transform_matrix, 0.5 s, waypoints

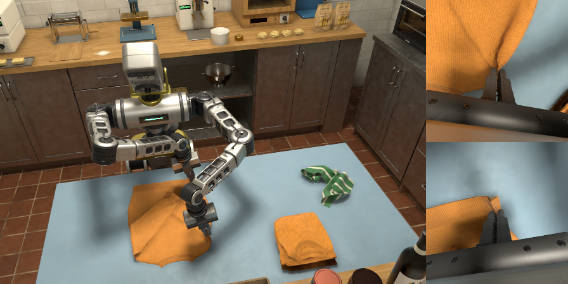R 234 125 857, 0 20 -98, 0 98 20, 3. L 524 139 859, 0 21 -98, 0 98 21, 4. Base. Camera 1356 33 1932, -78 13 -62, 18 98 -2
right matrix: -1.000 -0.001 -0.002 0.234 -0.001 0.979 0.203 0.125 0.002 0.203 -0.979 0.857; gripper: 0.003
left matrix: -1.000 -0.001 0.001 0.524 -0.001 0.978 0.209 0.139 -0.001 0.209 -0.978 0.859; gripper: 0.004
base: 0.000 0.000 0.000

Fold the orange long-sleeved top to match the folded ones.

right matrix: -1.000 -0.001 -0.005 0.234 -0.003 0.910 0.414 0.104 0.004 0.414 -0.910 0.872; gripper: 0.002
left matrix: -1.000 0.000 -0.002 0.525 0.000 0.906 0.423 0.114 0.002 0.423 -0.906 0.877; gripper: 0.003
